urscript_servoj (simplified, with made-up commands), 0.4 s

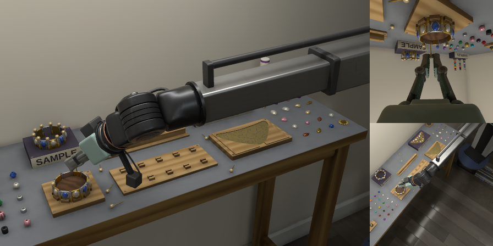R joints -8 87 257 258 -44 -60 65, 1138 8 948, 54 -53 -65, 70 72 0, 7. Torso joints 662. Base. Camera 1119 754 1447, -24 -83 -50, -96 28 0
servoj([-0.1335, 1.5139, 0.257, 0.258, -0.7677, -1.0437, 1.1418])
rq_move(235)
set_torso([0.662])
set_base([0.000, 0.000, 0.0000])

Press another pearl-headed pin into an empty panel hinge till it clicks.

servoj([-0.1477, 1.5148, 0.276, 0.277, -0.7485, -1.0257, 1.1205])
rq_move(255)
set_base([0.000, 0.000, 0.0006])
